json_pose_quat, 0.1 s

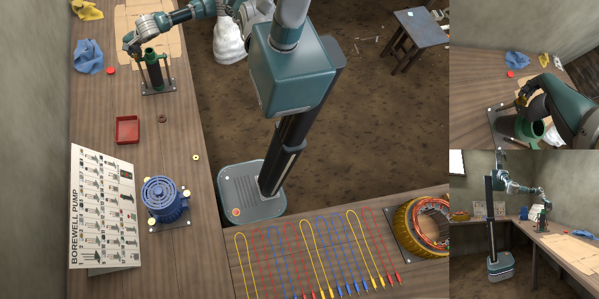R 466 -455 1031, 0 1 -100, 64 -77 -1, 16, tips 16 31 124, 24 62 126, 6 62 125, -10 43 56, -22 42 51. Base. Camera 344 517 2036, -13 -41 -90, -97 23 3
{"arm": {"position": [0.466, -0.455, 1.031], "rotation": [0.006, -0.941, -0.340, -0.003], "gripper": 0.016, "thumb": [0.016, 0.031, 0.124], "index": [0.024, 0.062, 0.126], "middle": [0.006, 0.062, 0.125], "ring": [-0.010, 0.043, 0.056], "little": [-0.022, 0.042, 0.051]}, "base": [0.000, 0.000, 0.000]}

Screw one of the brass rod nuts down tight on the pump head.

{"arm": {"rotation": [0.004, -0.993, -0.120, 0.001], "gripper": 0.002, "thumb": [0.018, 0.052, 0.117], "index": [0.022, 0.050, 0.122], "middle": [0.006, 0.051, 0.120], "ring": [-0.011, 0.042, 0.056], "little": [-0.021, 0.041, 0.051]}}
